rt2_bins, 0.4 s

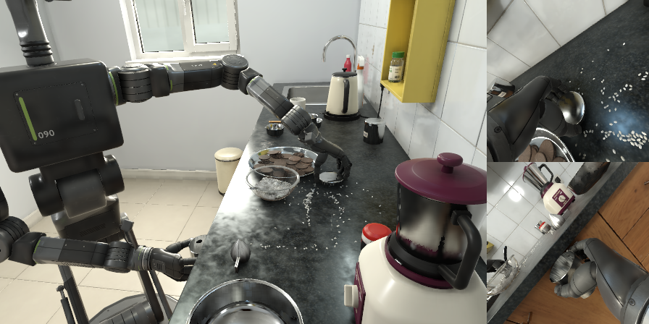R 363 220 854, 3 100 -9, 100 -3 0, 68, tips 15 6 125, 21 88 126, 4 89 125, -12 89 121, -28 89 109. L 402 669 929, 5 1 -100, -54 -84 -3, 72, tips 14 -2 124, 22 -89 125, 4 -89 125, -13 -82 121, -28 -84 109. Camera 980 -40 1410, -76 50 -42, 57 82 -6

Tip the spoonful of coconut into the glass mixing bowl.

0 129 128 128 128 128 128 113 128 128 128 128 128 128 128 128 128 128 128 128 128 128 128 177 121 128 128 128 128 104 128 128 128 128 128 128 128 128 128 128 128 128 128 128 128
